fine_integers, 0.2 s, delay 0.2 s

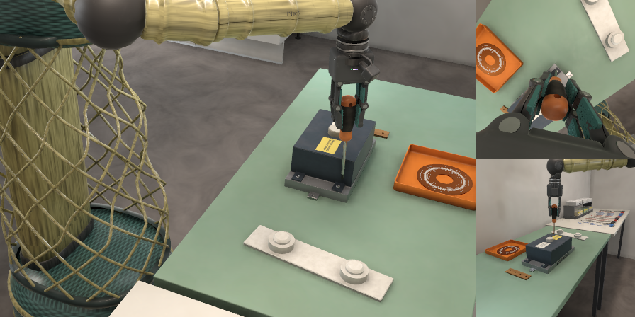R 832 -151 1033, 6 -1 -100, -86 -51 -5, 31. Camera 1088 -1362 1701, -32 78 -54, 92 40 3
83196,-15147,103314,-27098,15436,-862,3058

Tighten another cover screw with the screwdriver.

83208,-15126,103530,-30751,6044,-113,2111
